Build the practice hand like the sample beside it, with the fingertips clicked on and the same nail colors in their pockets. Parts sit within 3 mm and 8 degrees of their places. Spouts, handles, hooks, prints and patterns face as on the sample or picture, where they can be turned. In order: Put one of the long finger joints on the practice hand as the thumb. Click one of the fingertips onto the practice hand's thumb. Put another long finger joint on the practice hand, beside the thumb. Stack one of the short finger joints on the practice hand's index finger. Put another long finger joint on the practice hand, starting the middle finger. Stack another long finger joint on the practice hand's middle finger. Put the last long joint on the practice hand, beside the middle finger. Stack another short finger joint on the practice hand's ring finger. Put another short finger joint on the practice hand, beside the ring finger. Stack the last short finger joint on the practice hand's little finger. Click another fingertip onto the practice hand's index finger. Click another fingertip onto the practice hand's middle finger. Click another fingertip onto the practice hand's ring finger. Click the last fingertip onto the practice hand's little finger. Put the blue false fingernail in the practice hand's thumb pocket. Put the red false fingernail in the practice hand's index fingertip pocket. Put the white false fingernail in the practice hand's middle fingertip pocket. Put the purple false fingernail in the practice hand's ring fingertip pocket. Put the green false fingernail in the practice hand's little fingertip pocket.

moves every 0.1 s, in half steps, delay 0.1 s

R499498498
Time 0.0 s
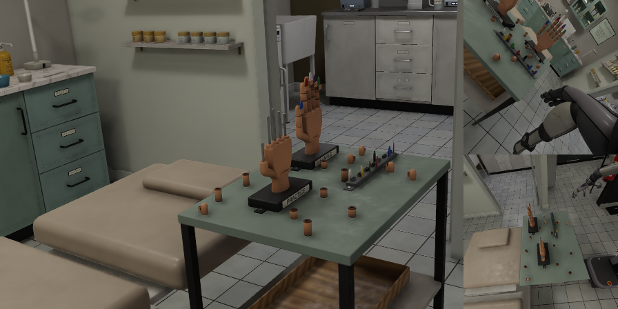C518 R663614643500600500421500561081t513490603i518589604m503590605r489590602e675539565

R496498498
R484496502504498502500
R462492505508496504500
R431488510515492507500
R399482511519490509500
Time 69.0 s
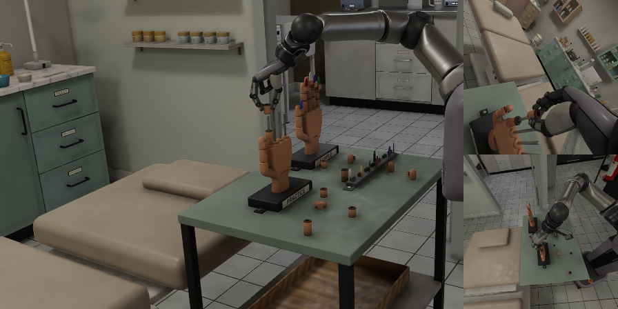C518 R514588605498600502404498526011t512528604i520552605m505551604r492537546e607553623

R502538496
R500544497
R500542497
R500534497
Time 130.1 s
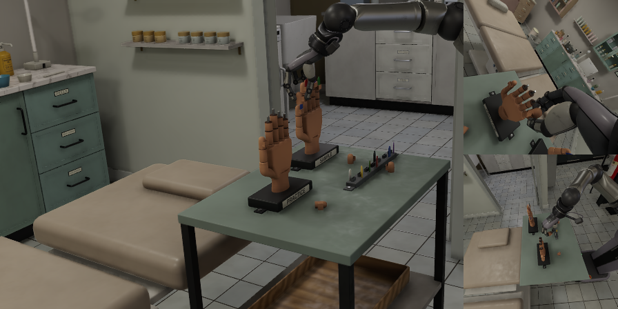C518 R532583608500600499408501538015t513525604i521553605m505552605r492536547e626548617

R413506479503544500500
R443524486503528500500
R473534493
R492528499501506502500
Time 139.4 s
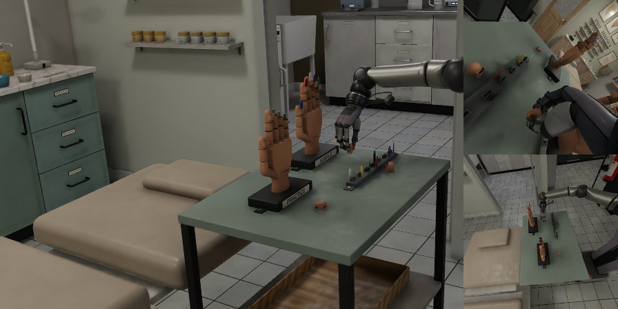C518 R573635666500600500425500434016t513524604i520553605m505551605r492534553e640583630

R450392445500546500500t500512497i499494498m500493497r500500498
R443398438500552500500t501513496m499492497r500500498
R437404432500556500500t501515496i499493498m499491496r500500498
R433410430500560500500t501516495i499492498m500491496r500500498
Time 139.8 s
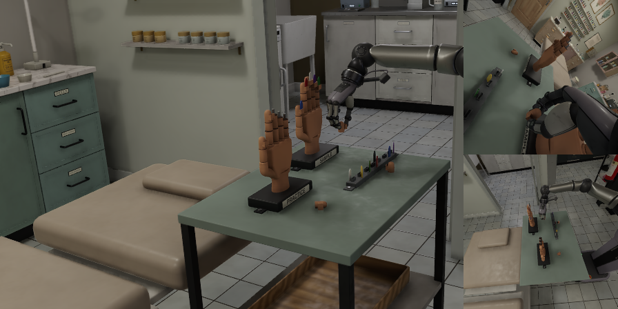C518 R566616658500600500411501455015t513524604i520552605m505551605r492534551e647576630

R429416425498562501500m500491496r500500498
R428418424498562501500r500501498e480452490
R426422421498564501500e463448487
R423426420500564500500
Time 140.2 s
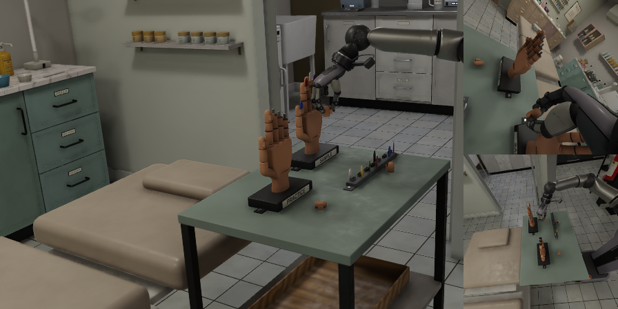C518 R554601645500600500401500490015t513524604i520552605m505551605r492534548e647568629

R422430418500564500500
R420432417501562502500r500501499
R419436415501558502500e416434455
R418442416501556502500e407438446
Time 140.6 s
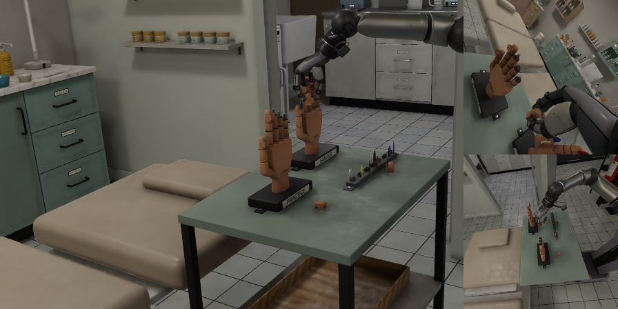C518 R541589632501600500404500527015t513524604i520552605m505551605r492535547e637556624

R415448413498550501500e400446436
R416456415500546503500e399454428
R426474421500536500500e408470431
R438494434501528502500
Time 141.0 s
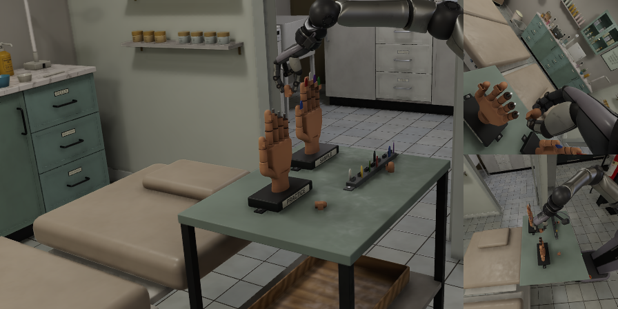C518 R526580617500600500416500555015t513524604i520552605m505551605r492536547e620546614

R461516456500516500500
R480530480501508502500
R495526494
hold
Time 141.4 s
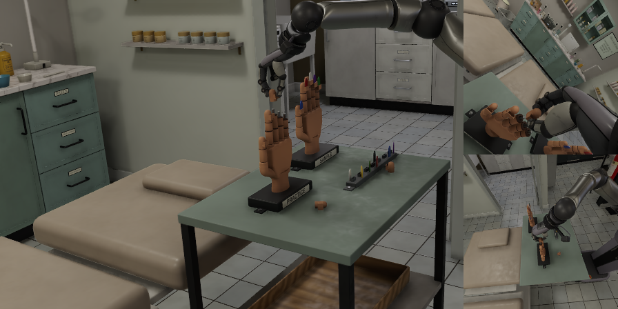C518 R518581609500600500424500565015t513524604i520552605m505551605r492536547e610545606

hold
R500500497
hold
R500500497499502498500
hold
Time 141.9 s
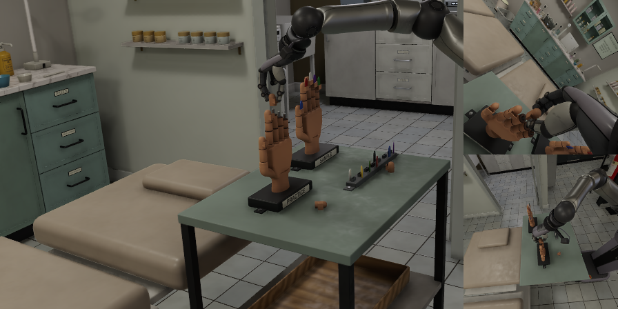C518 R518583609500600501424499565015t513524604i520552605m505551605r492536547e610545607

R502502499498498504500t502523491i498489495m499488494
R501508502498494511500t502525490i498488495m499487494
R502514503498492514500t502526490i498487495m500486494
R504518502498494511500
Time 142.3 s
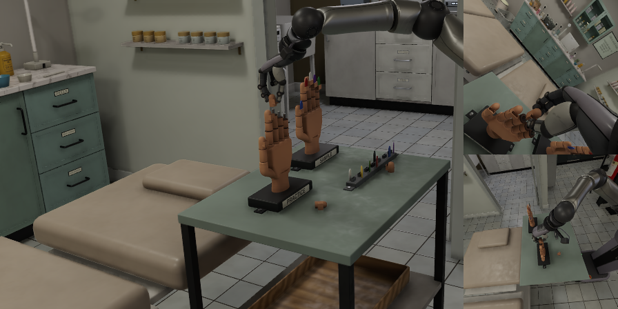C518 R518584609498600500424499565014t513525604i520552605m504550605r492536547e611545608

R502518499
R499518496m498486493
R499518496499500498500
R498522497495500494500t504526490
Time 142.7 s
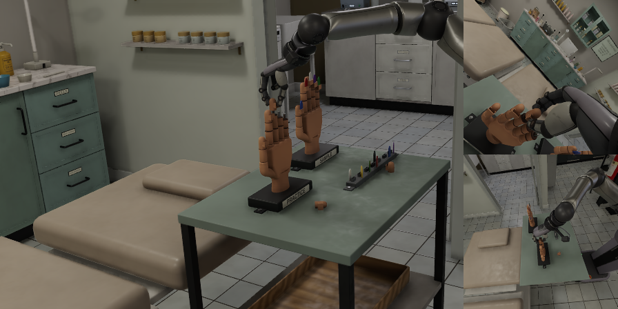C518 R518586609493600499422495563014t512524604i520551605m506551606r492536547e614546610

R497526500494500492500
R497526500
R499526498
R497524500499500496500
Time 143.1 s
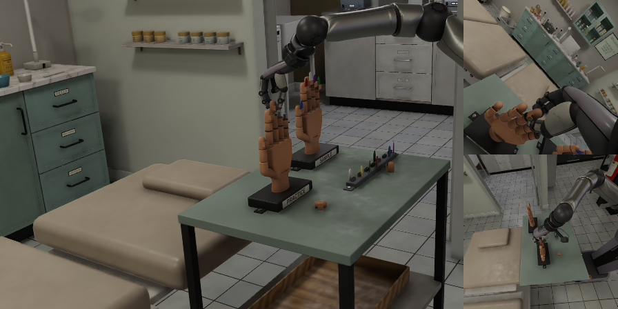C518 R518588609495600496422498563013t513525604i520551605m503549605r492536547e613547610

hold
hold
hold
R493522500501494484500e479516495
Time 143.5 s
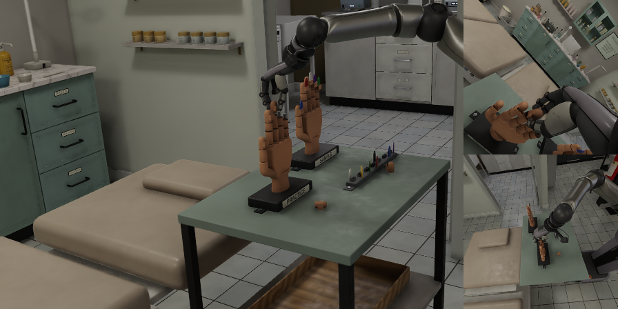C518 R518589609495600496422499563013t513525604i520551604m503549605r492536547e613547610

R492526499500488473500
R492532499500490473500
R493536497500494483500
hold
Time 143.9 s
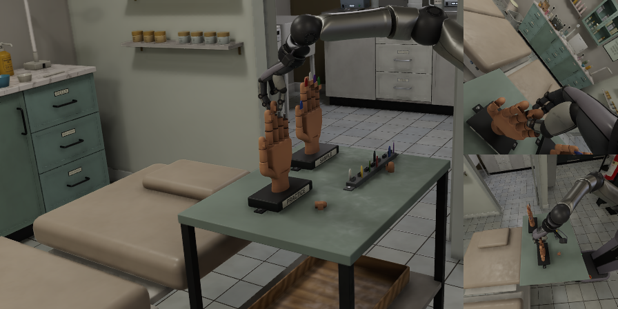C518 R518589609505600497420506559012t513524604i520550604m503549605r492536547e609549608

hold
R497516500
R497508500
R497500500
